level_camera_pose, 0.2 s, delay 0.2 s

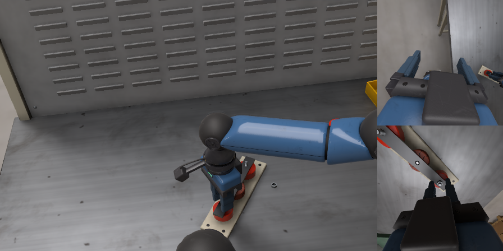R -4 934 734, 1 100 0, 48 0 -88, 27. L -135 718 353, -49 86 13, 20 -4 98, 94. Base. Camera 1002, -6 68 73, 100 9 0
R499734433501600500548500412027 L466680338451586513520496598094 B500500500

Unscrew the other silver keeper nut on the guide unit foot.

R499736433500600500548500412027
